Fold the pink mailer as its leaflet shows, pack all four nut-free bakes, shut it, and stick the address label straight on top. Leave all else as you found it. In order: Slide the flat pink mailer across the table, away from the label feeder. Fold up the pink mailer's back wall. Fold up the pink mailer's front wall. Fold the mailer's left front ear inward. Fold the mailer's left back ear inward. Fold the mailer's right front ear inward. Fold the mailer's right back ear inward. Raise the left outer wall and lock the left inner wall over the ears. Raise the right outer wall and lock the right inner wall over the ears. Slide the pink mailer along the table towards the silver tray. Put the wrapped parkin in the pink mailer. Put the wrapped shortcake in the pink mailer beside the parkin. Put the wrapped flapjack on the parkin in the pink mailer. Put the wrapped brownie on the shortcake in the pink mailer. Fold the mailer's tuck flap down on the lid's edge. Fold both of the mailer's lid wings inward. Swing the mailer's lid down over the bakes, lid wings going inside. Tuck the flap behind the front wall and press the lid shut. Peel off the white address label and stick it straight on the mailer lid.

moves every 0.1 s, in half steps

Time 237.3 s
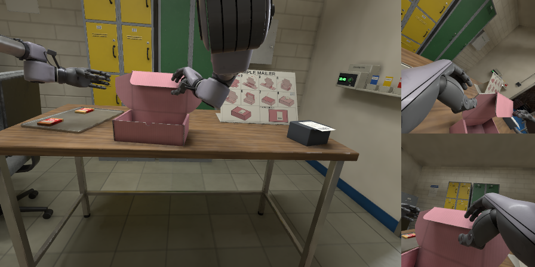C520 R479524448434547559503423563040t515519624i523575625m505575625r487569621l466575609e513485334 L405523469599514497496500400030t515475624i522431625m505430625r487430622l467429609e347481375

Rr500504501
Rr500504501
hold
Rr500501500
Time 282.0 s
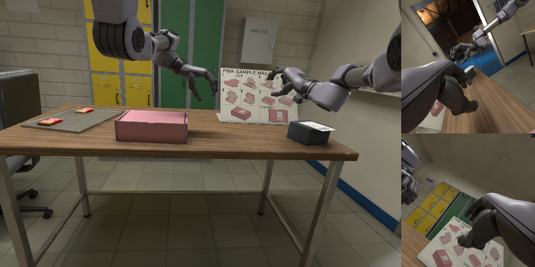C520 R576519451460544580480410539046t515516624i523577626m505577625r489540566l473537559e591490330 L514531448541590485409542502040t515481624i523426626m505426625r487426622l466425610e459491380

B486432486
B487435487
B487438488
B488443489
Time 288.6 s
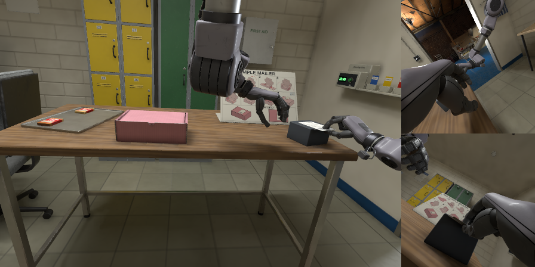C520 R628555442464543583483410540000t515541624i521556625m505556624r489540564l473538558e640498341 L570546425540590482410542508040t515481624i523426626m505426625r487426622l466425610e511505361

Rt501510497r500500497l500500498
Rt501510496i499491497m500495498r500500497l500500498
Rt501511496m500494498r500500497l500500498
Rt501512495i499490496r500500497l500500498
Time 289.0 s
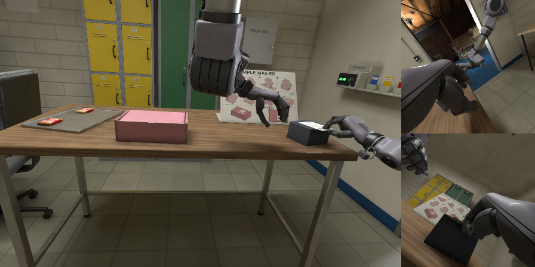C520 R628555442464543583483410540000t515542624i521555626m505555624r489540560l473538555e640498341 L570546425540590482410542508040t515481624i523426626m505426625r487426622l466425610e511505361

Rl500501498
Rr500501498l500501498
hold
Rr500501498l500501498
hold
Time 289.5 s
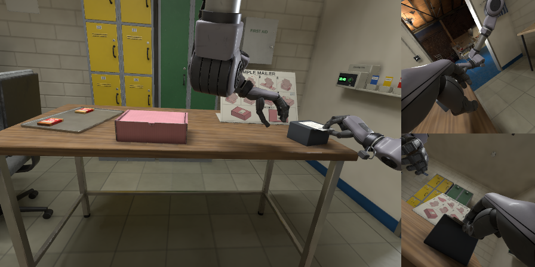C520 R628555442464543583483410540000t515542623i521555626m505555625r488541557l473539552e640498341 L570546425540590482410542508040t515481624i523426626m505426625r487426622l466425610e511505361

R500496500
R500484500r500502499l500501499
R500472502
R500462502
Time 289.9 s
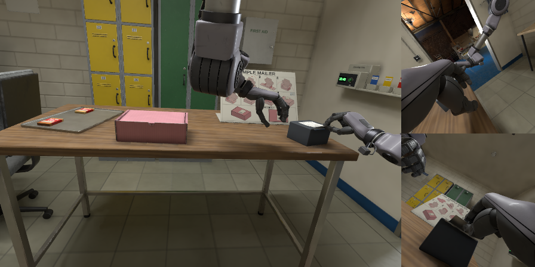C520 R628551443464544582483410540000t515543623i521554625m505554625r488543556l472540551e638500336 L569546425540590482410542508040t515481624i523426626m505426625r487426622l466425610e511505361

R500456502
R499450504
R498446500t502510497
R502440491
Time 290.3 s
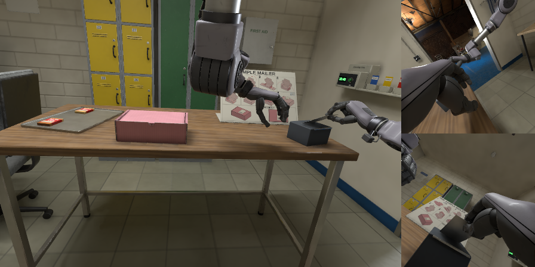C520 R628541443464544582483410540000t515543623i521554625m505554625r488543556l472540551e635503327 L570545425540590482410542508040t515481624i523426626m505426625r487426622l466425610e511505361

R509434479
R515430470
R512442472
R506470484
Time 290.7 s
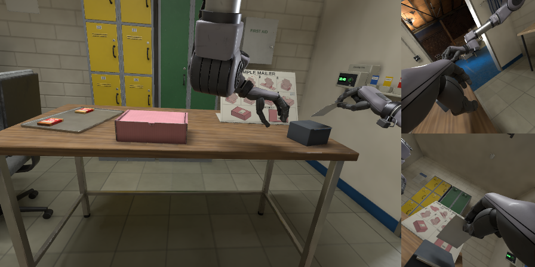C520 R630528437464544582482410540000t515543624i521554625m505555625r488543556l472540551e635505315 L570546424540590482410542508040t515481624i523426626m505426625r487426622l466425610e511505361

hold
hold
R500500500
Lt504498501i500496500m500499500
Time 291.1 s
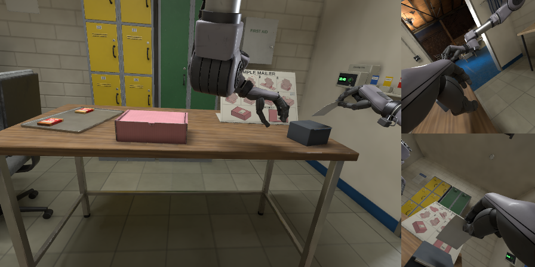C520 R630528437464544582483410540000t515543624i521554625m505555625r488543556l472540551e636505314 L570546425540590482410542508040t515481624i523426626m505426625r487426622l466425610e511505361

Lt528484498i502477499m500488502r500495501l500499500
Lt548463486i505455491m500468502r498475501l498490498
Lt547444468i506447480m500436488r496455494l495475493
Lt520436456i505456474m500437477r494443480l491461482
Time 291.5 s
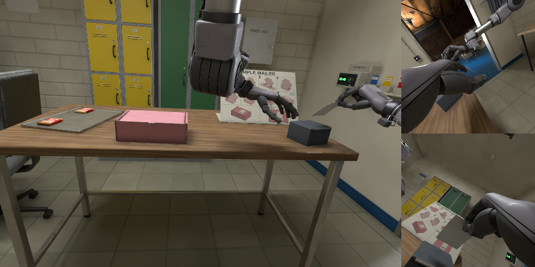C520 R630528437464544582483410540000t515543624i521554625m505555625r488543556l472540551e636505314 L570546425540590482410542508046t570437604i528376613m505376624r484391621l462408606e511505361

Lt493449463i503475481m500462481r496456477l492464478
Lt484471480m500487489l496481486
Lt491490494i501495495m500493492r499491491l498493493
Lt494496498r500496496l499497496
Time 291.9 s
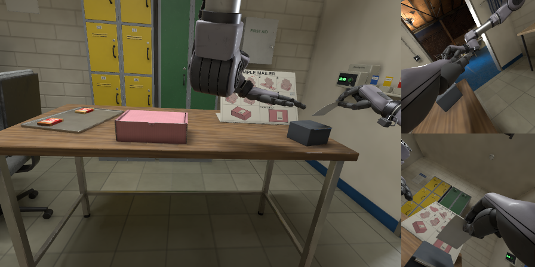C520 R630528437464544582483410540000t515543624i521554625m505555625r488543556l472540551e636505314 L570546425540590482410542508030t559398576i530358598m505349605r480357599l456381588e511505361

R500496500 L500496500
R500484500e500484500 L500484500e500484500
R500468500e500466500 L500466500r500499498e500466500
R500452500e500454498 L500452500e500454500
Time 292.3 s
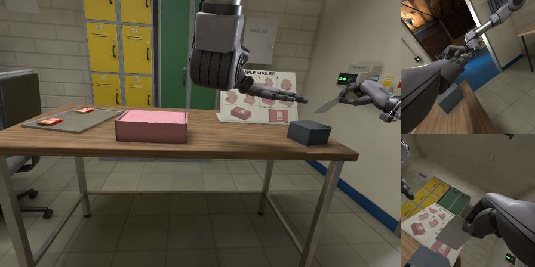C520 R631523437464544583483410540000t515543624i521554625m505555625r488543556l472540551e636502314 L570541425540590482410542508029t555396575i530357597m505347602r480355598l456378585e511502361

R500444500e499456496 L500444500e500454498
R500448500e499456496 L500448500r500499498e500456500
R500454500e500458500 L500456500e500458500
R500460500e500458500 L500460500e500458500
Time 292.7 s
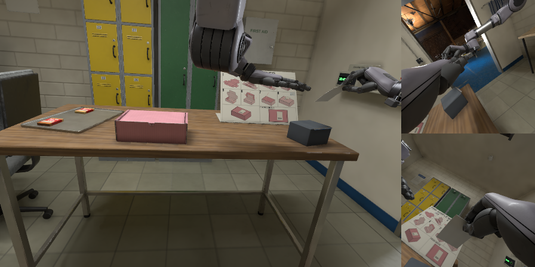C520 R631513437464544582483410540000t515543624i521554625m505555625r488543556l472540551e635493314 L570530425540590482410542508029t555396575i530357597m505347602r480358601l456378585e510493361

R498464500e500456502 L500464500e500456500
R500478500e501462504 L500478500r500497497e502462501
Rt502509497m500494497
Lr500497496
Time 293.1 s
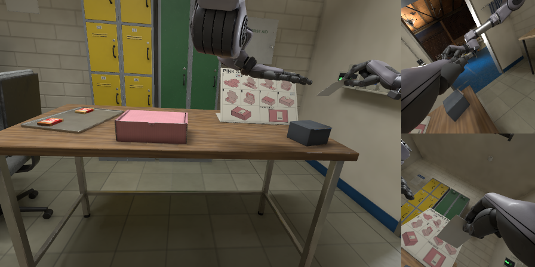C520 R631509437464544582483410540000t515543624i521554625m505554625r488543556l472540551e636486314 L570527425540590482410542508029t555396575i530357597m505347602r480355598l456378585e511486361

Lr500498497
Lr500500499
Lr500501501
Lr500501501 B500502500
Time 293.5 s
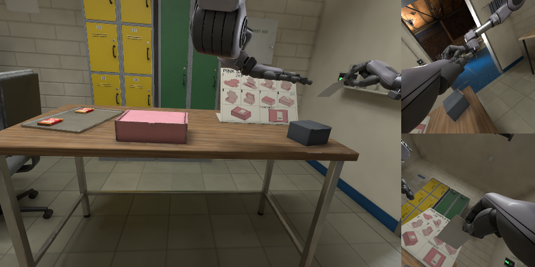C520 R631509437464544582483410540000t515543624i521554625m505554625r488543556l472540551e636486314 L570527425540590482410542508029t555396575i530357597m505347602r480355597l456378585e511486361

B498506498
R498500500 B495512496
B493518494
B491524492
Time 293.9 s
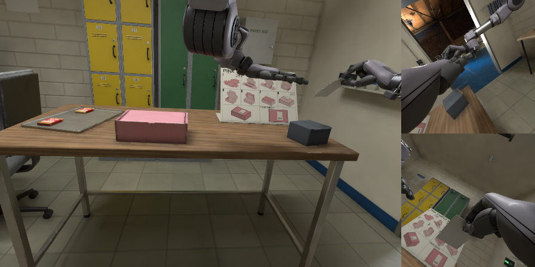C520 R626509436465544583483410540000t515543624i521554625m505554625r488543556l472540551e631486313 L565527424540590481410542509029t555396575i530357597m505347602r480355597l456378585e506486361

B489530490
B486536488
B484542486
B482547485
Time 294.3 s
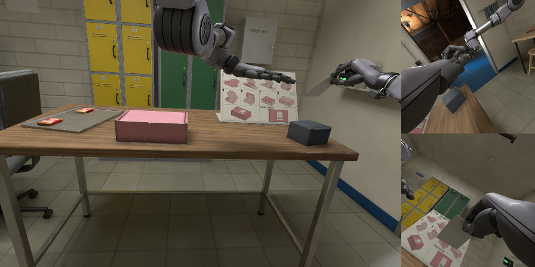C520 R614509433468544584485410541000t515543624i521554625m505554625r488543556l472540551e616486310 L553527423539590480410542513029t555396575i530357597m505347602r480355597l456378585e493486362

B481552483
B479556482
B478560480
B477564479
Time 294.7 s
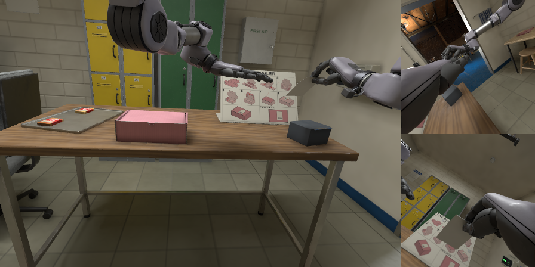C520 R595509429473544586487410542000t515543624i521554625m505554625r488543556l472540551e591486307 L533527422538590478411542517029t555396575i530357597m505347602r480355597l456378585e471486365

B476566478
B475569477
B474571477
B473573476
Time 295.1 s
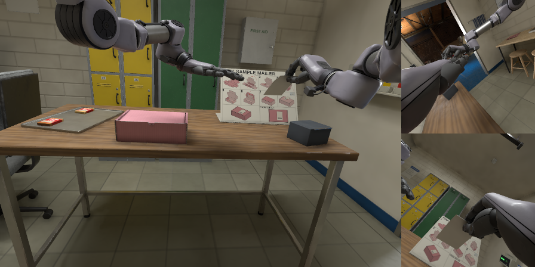C520 R572509426478544587490410542000t515543624i521554625m505554625r488543556l472540551e561486304 L510527423536590476412542523029t555396575i530357597m505347602r480355597l456378585e445486369

B474572477
B474572476
B474572476
B474571477
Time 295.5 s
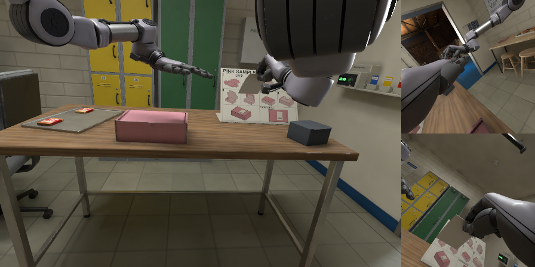C520 R548509424484544589493410543000t515543624i521554625m505554625r488543556l472540551e528486303 L486527425534590473414542529029t555396575i530357597m505347602r480355597l456378585e417486376

Rt502509497i499490496 B474570477
B475568477
B477564479
B477563480
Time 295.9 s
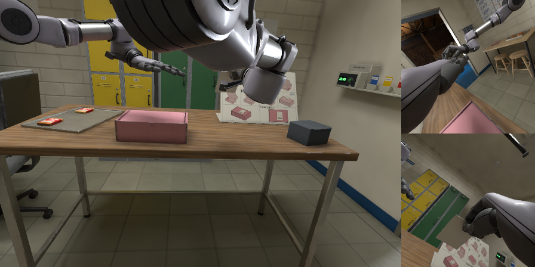C520 R525509423490544589495410543000t515543624i521553625m505554625r488543556l472540551e497486304 L463527429533590471416542535029t555396575i530357597m505347602r480355597l456378585e391486385

B479557481
B480554482
B482549484
B484544486
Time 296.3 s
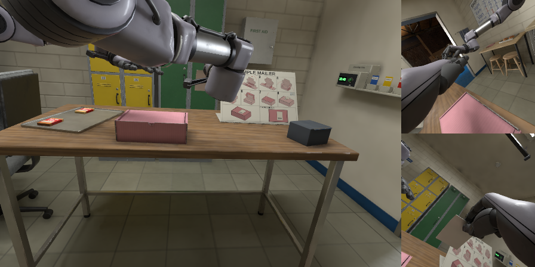C520 R507509424494544590498410544000t515543624i521553625m505554625r488543556l472540551e473486307 L446527433531590470418542539029t555396575i530357597m505347602r480355597l456378585e371486392

B485539487
B487533489
B490527491
B492521493
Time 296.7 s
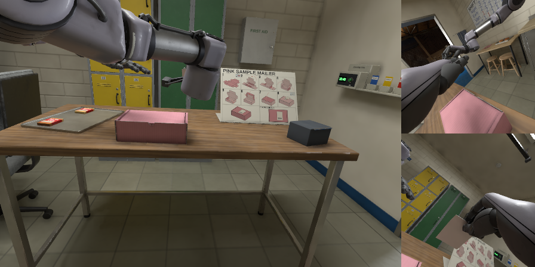C520 R497509425497544590499410544000t515543624i521553625m505554625r488543556l472540551e457486309 L435527436530590469419542541029t555396575i530357597m505347602r480355597l456378585e358486398

B494515495
B496509497
hold
hold
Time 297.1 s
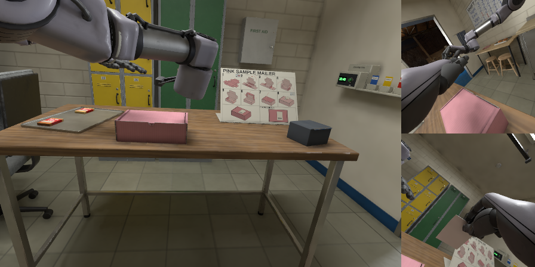C520 R494509425498544590499410544000t515543624i521553625m505554625r488543556l472540551e452486310 L433527436530590468419542542029t555396575i530357597m505347602r480355597l456378585e354486400

hold
hold
hold
R466528522498500500500 L494534520504478501500
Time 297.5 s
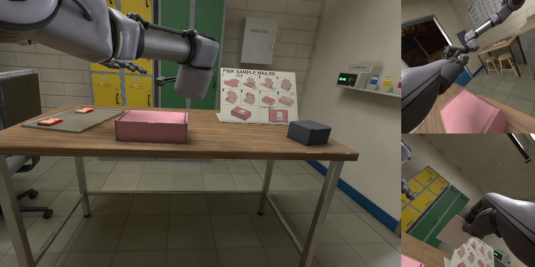C520 R494509425498544590499410544000t515543624i521553625m505554625r488543556l472540551e453486310 L433527437531590469419542541029t555396575i530357597m505347602r480355597l456378585e354486400

R432558543497498503500 L489568540511456504500
R407574557 L477588551514446505500
R410572554497498503500 L483586551515444503500
R416570555497498503500 L489588550515444503500
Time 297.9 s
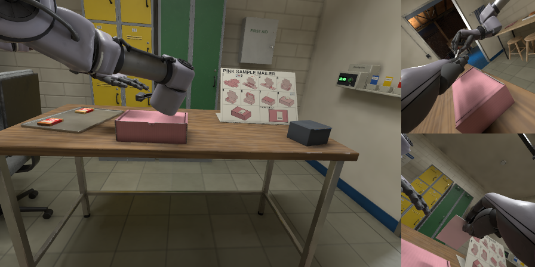C520 R476524437496545589501411546000t515543624i521553625m505554625r488543556l472540551e443487321 L430544448536593489408537511029t555396575i530357597m505347602r480355597l456378585e348487395

R421568550497496503500 L486582546515448503500
R448542533496498501500 L490552529511466502500
R480516513 L496520511
L500504500502496501500
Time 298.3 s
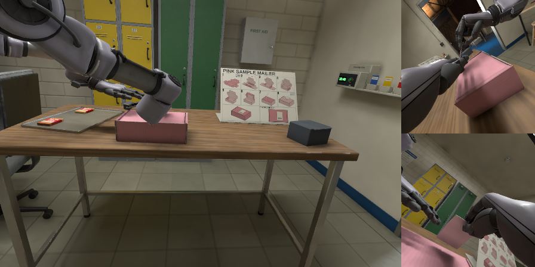C520 R467531442495547588501412547000t515543624i521553625m505554625r488543556l472540551e441486330 L429553453536593501407536495029t555396575i530357597m505347602r480355597l456378585e348487391

hold
L500500500
R500502500
R498514499
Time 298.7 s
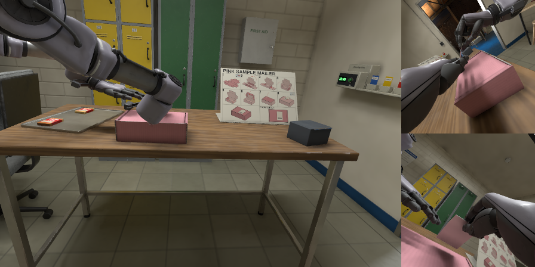C520 R467532442495547588501412547000t515543624i521553625m505554625r488543556l472540551e441486330 L429553453535593502407536494029t555396575i530357597m505347602r480355597l456378585e348487391

R496528499501498498500
R496534499499496496500
R496532499
R497530495493498498500
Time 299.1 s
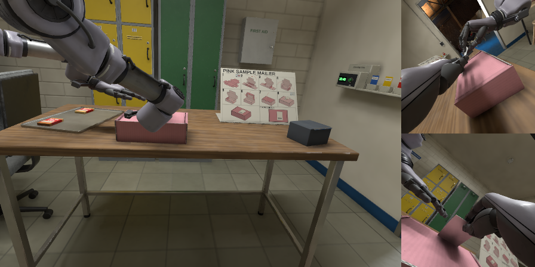C520 R466539442494548588498412548000t515543624i521553625m505554625r488543556l472540551e446484333 L429553453536593502407536494029t555396575i530357597m505347602r480355597l456378585e348487391

R498528490491500498500
R500524490487500499500
R500524490485500499500
R500524492485500499500
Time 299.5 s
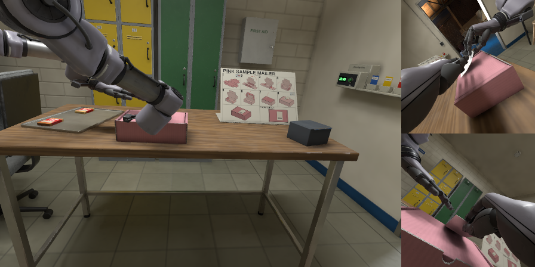C520 R466544440495555583497417555000t515543624i521553625m505554625r488543556l472540551e445484333 L429553453536593502407536494029t555396575i530357597m505347602r480355597l456378585e348487391

R500522492487500499500
R501514494492500500500
hold
hold
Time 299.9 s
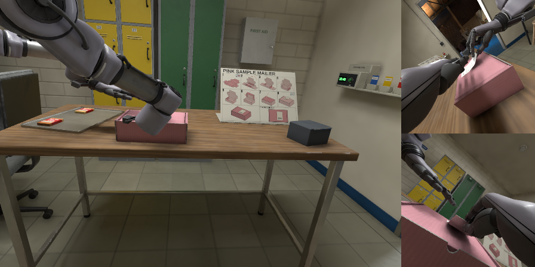C520 R466546438495559580497420559000t515543624i521553625m505554625r488543556l472540551e444485332 L429553453536593502407536494029t555396575i530357597m505347602r480355597l456378585e348487391

hold
L530514497
L560530492
R502500501 L571536489
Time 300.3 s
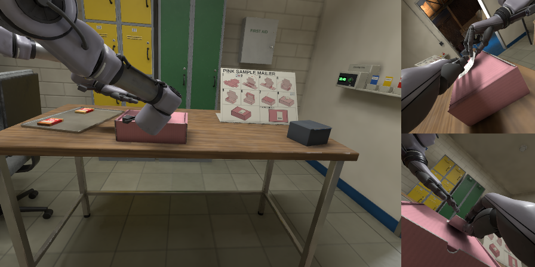C520 R466546438495559580497420559000t515543624i521553625m505554625r488543556l472540551e444485332 L437557452536593502407536494029t555396575i530357597m505347602r480355597l456378585e354487392

L559536490
L537532493
R500500500 L522530497
L508528498
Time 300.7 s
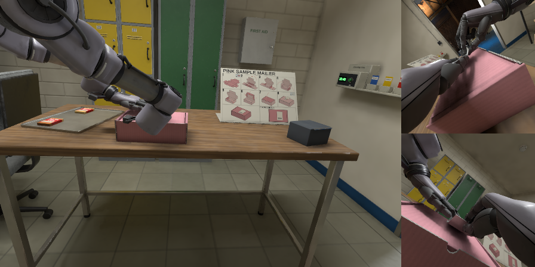C520 R466547439495559580497420559000t515543624i521553625m505554625r488543556l472540551e444485332 L444564451535593502407536494029t555396575i530357597m505347602r480355597l456378585e363486395

L502526500
L500516500
hold
Li500502503
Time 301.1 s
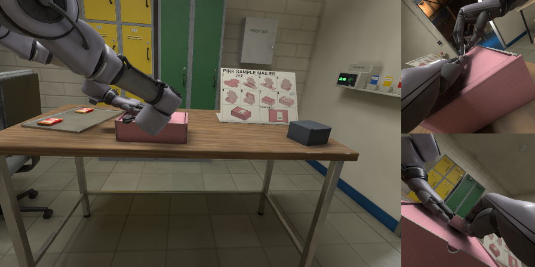C520 R466547439495559580497420559000t515542624i521553625m505554624r488543556l472540551e444485332 L444566451536593502407536494031t555396575i531355594m505347602r480355597l456378585e364485397

Li500503503
Li500504504
L500504500
L498508500
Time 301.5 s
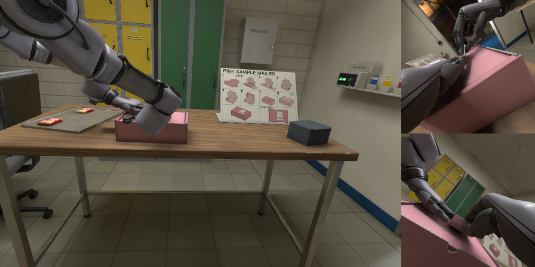C520 R466547439495559580497420559000t515542624i521553625m505554624r488543556l472540551e444485332 L444566451536593502407536494030t555396575i531355594m505347601r480355597l456378585e364485397

hold
L498506499
hold
Lm500500501
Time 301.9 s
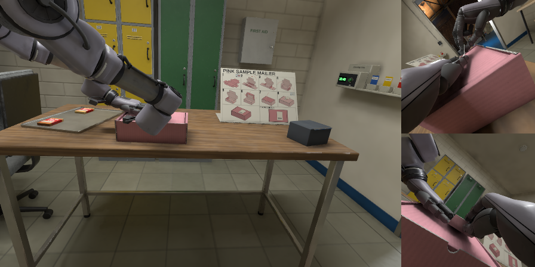C520 R466547439495559580497420559000t515542624i521553625m505554624r488543556l472540551e444485332 L444567451537593502407537494031t555396575i531355594m505346601r480355597l456378585e364485398

hold
Li499504505m500501502
hold
L498508500i499505506r500501501
Li499505507
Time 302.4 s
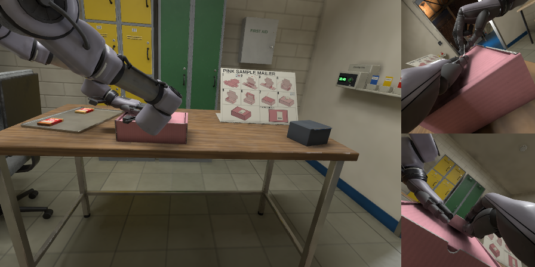C520 R466547439495559580497420559000t515542624i521553625m505554624r488543556l472540551e444485332 L444567451537593502407537494031t555396575i531354594m505346601r480355597l456378585e364485398

L498508499i499506507
L498508499i499507508
Li499506507r500501502
Li499507508
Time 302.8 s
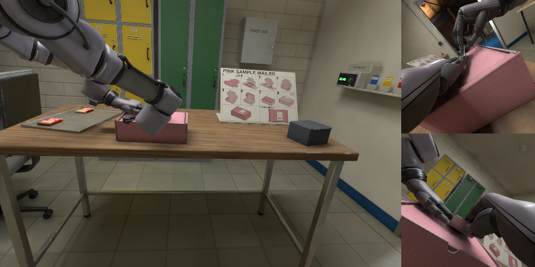C520 R466547439495559580497420559000t515542624i521553625m505553624r488543556l472540551e444485332 L444567451537593502407537494031t555396575i531355594m505346601r480355597l456378585e364485398

Li499508509
Lr500500501
Rt501508497i500494498m500497498 Lm500502501
R500498498t500503499i500498499m500499499 Lr500501501
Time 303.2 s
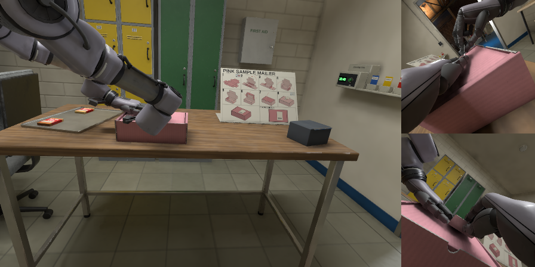C520 R466547439495559580497420559000t515542624i521553625m505553624r488543556l472540551e444485332 L444567451538593502408538494031t555396575i531355595m505346602r480355598l456378585e364485398

R500496498t500499500i500501500m500501500 L498510499i499508509m500501500
R500496498 Li499508509m500502501r500501501
R500496498i500502500m500502500 Lm500502502r500501500
Rt500501499i500502500 Li499509509
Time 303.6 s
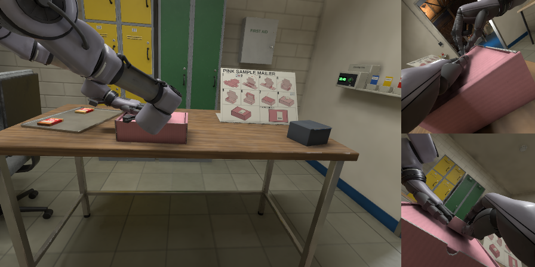C520 R466546439495559580497419559002t515537625i521554625m505554624r488543556l472540551e444485332 L444567451538592502408538495030t555396575i530356596m505347601r480356598l456378585e364485398

R501496498t500500499i500504500m500504500 Lm500501501r500500499
Rt501496499i501507501m500507501r500499503l500499502 Lm500501501
R501496494t500492498i501510500m500510501r500497506l501498505 Lm500501502
R500496482t500492498r500497507l501498506 Li499508507m500500501r500499498
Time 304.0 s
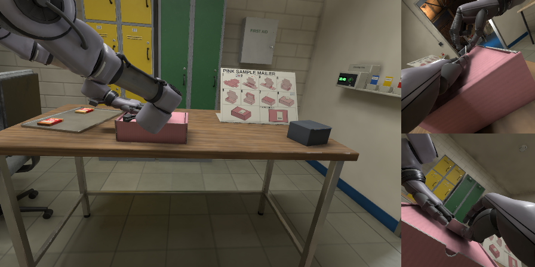C520 R466546439495559580497419559013t515532625i521559625m505560625r488543557l472539552e443485331 L444567451538592502408538495029t555396575i530357597m505347602r480356599l456378585e364485398

R501496469m500504500r500498506l500499505 Lm500501502r500499498
R502498458m500501500r500500504l500500504 Lr500499497
R506496457r500500503 Lm500500501r500498496
R515492459t500502499 Li499507507r500498495
